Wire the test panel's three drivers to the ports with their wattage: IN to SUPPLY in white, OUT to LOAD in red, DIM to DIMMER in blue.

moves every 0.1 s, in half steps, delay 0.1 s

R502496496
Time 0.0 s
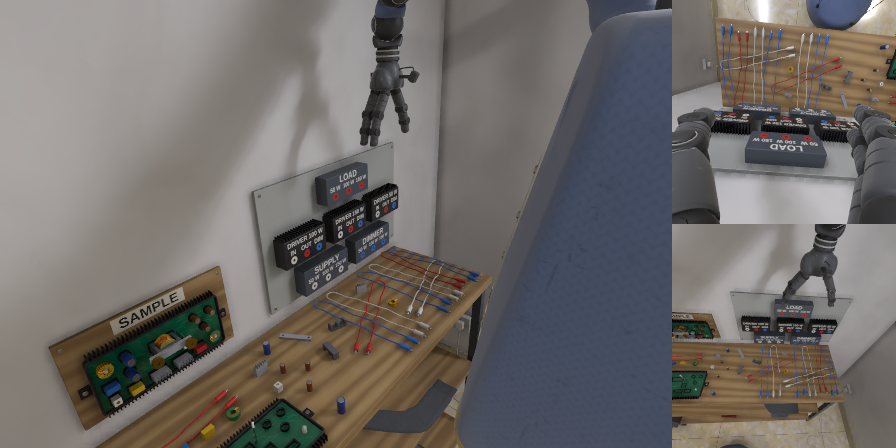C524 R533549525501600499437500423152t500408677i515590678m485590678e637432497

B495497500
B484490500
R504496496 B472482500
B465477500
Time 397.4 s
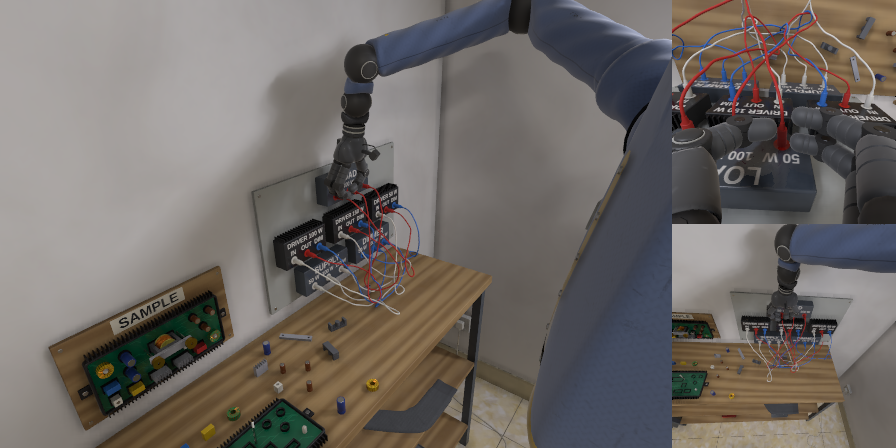C524 R506591521487599511433500425013t500481658i515517660m485517660e621475525

R538502402e510496499
R532516391m500499500e497500500
R523528383e476506501
R514538383497498497500e460508501
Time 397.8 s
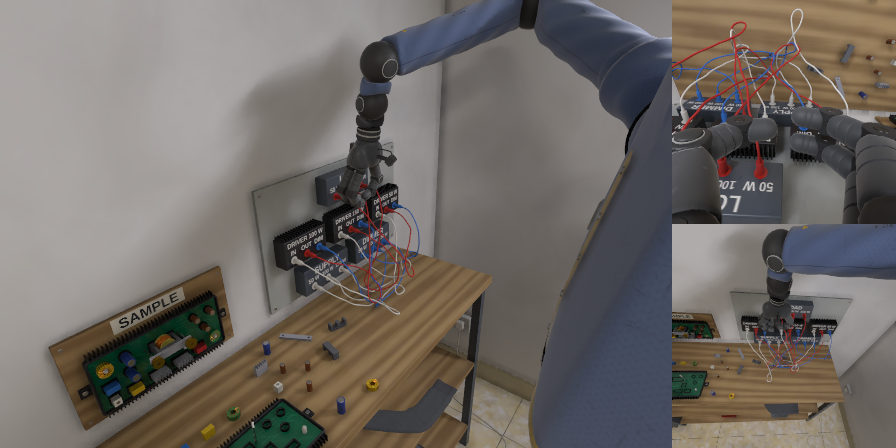C524 R514593500487599511433500425013t500481658i515517660m485517660e619474524

R507548384e442512499
R501554390e429518497
R496562392e420524496
R491566396e411530492
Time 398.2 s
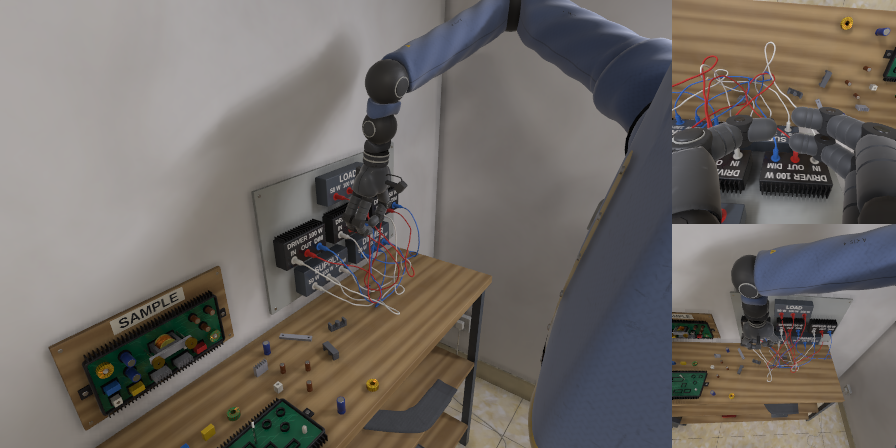C524 R515602479489599511434501425013t500481658i515517660m485517660e608475523

R490572401e404542491
R487576406497500500500e402546485
R486582412e402554482
R486588417e403566481
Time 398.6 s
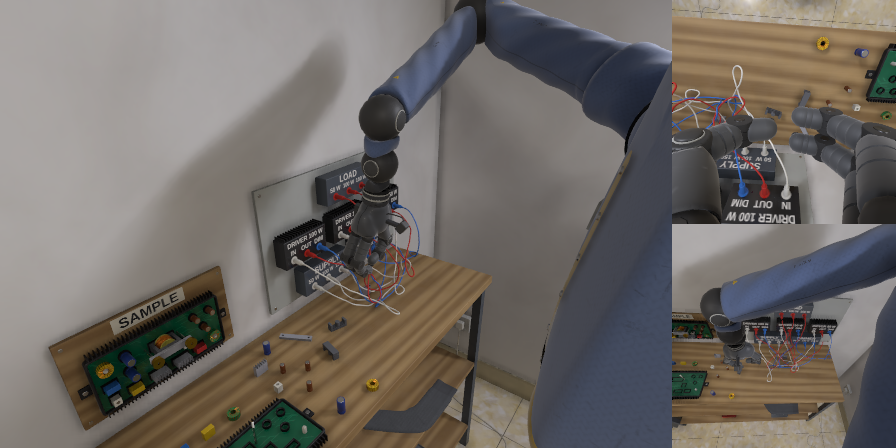C524 R512621456489599510434501425013t500481658i515517660m485517660e578485518

R486592423499498501500e409576481
R488596432e416582480
R492592445e433580483
R497586456e451578488
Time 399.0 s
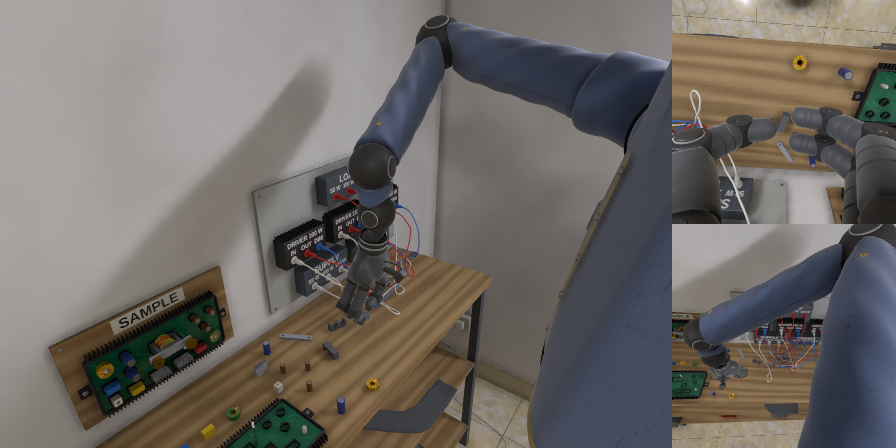C524 R510641440490599510434500425013t500481658i515517660m485517660e558501512

R501574469e469570493
R504560480e482558498
R505544487e494544503
R503532492e496532501
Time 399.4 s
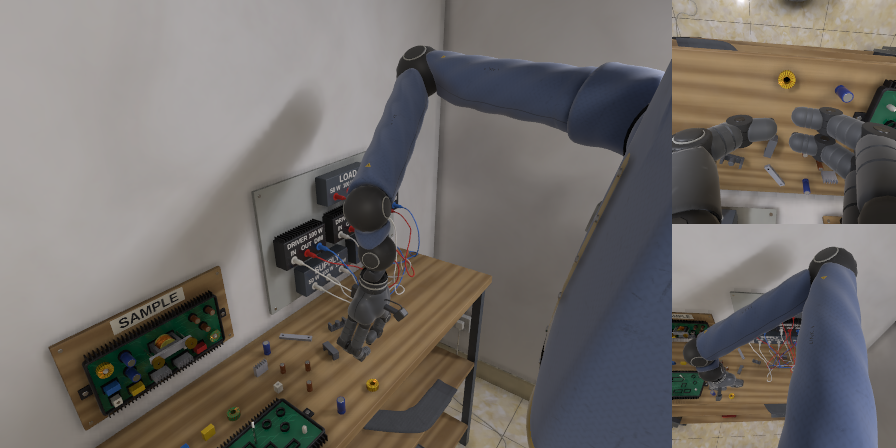C524 R510657435489599509434500425013t500481658i515517660m485517660e551513510

R502518493
R499502496500500500500
hold
hold
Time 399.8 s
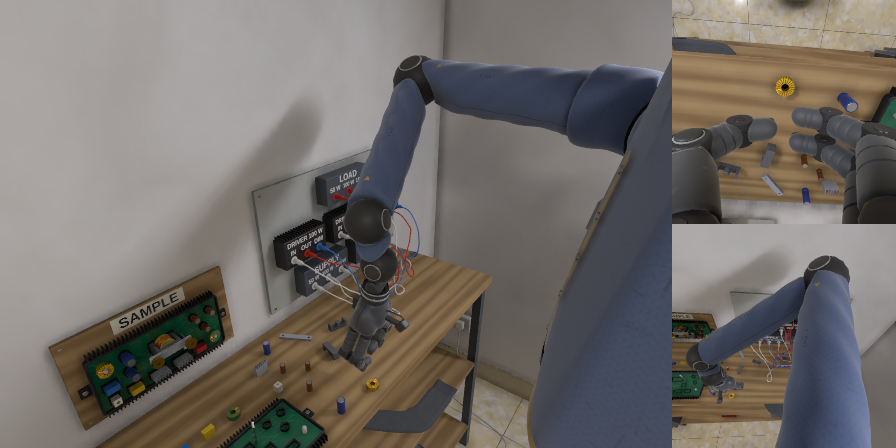C524 R510661434489599509434500425013t500481658i515517660m485517660e550515509

R504506496t500497500i500504500m500504500
R507520493t500488500i500512500m500512500
R512534492i500512500m500512500
R513542491
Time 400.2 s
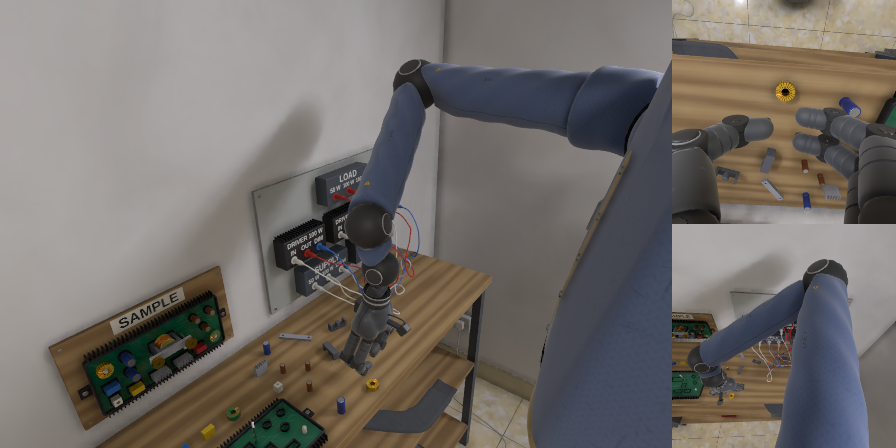C524 R511665433490599509434500425031t500472659i515526660m485525660e550519510

R512548492
R510552490
R506546492e512562510
R503538494e525570515
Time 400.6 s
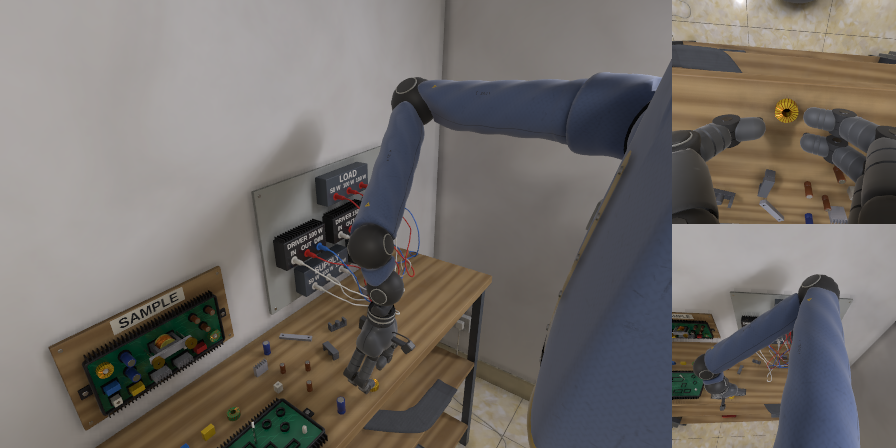C524 R513675432490599509434500425037t500469658i515529660m485529660e549527509

R503528497
R503518497
R499506496
hold
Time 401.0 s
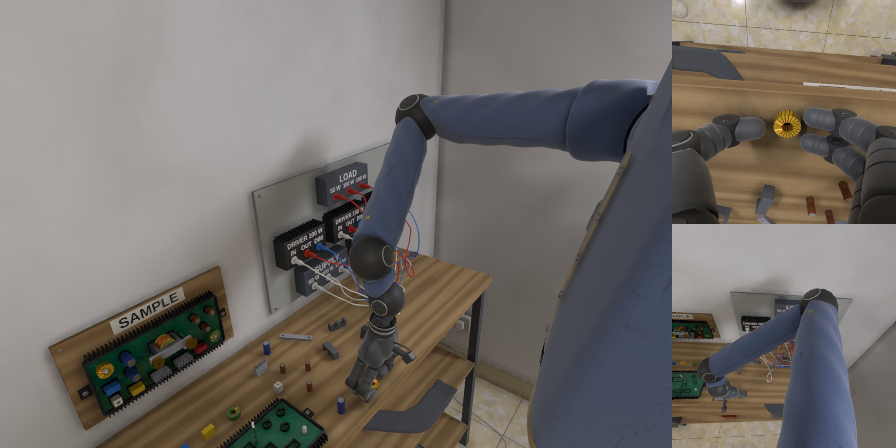C524 R514681432490599509434500425038t500469658i515529660m485529660e552537511

hold
hold
R501498499t500507500i500496500m500496500
Ri500495500m500495500
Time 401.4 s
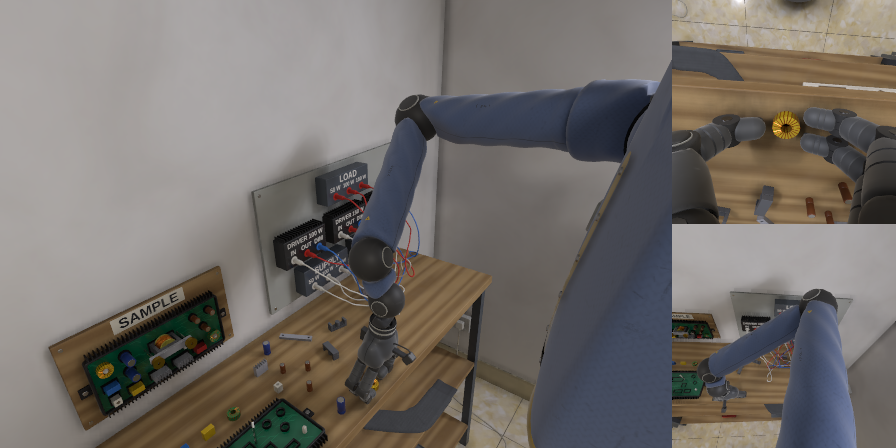C524 R514681432489599509434500425037t500469658i515529660m485529660e552538511

Rt500506500i500495500
Ri500495500m500495500
Ri500495500m500495500
Rt500502500i500495500
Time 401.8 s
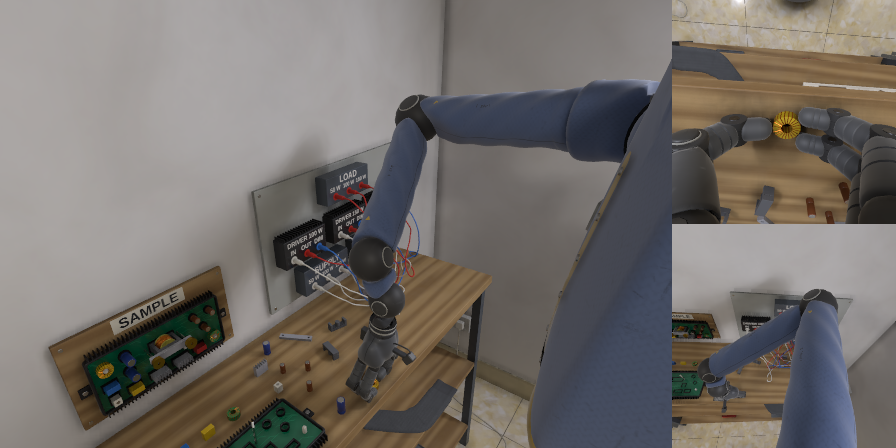C524 R514681432489599509434500425025t500476659i515523660m485523660e552538511

Rt500502500i500495500m500495500
Rt500499500i500495500m500500501
Rt500500499i500499499m500500499
Rt500502498i500499499m500499499
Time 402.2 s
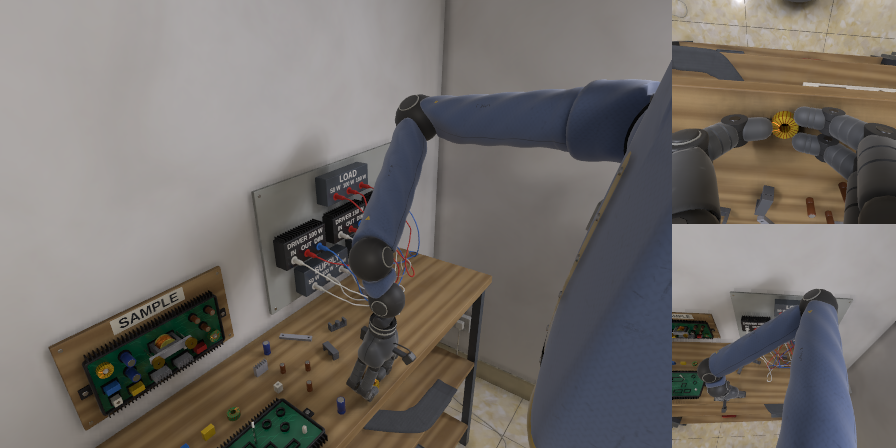C524 R514681432489599509434500425021t500476659i515519661m485520660e552538511

Rt500504497i500499498m500497498
Rt500502499i500500499m500499499
R500496497i500499499
R500488497m500498499
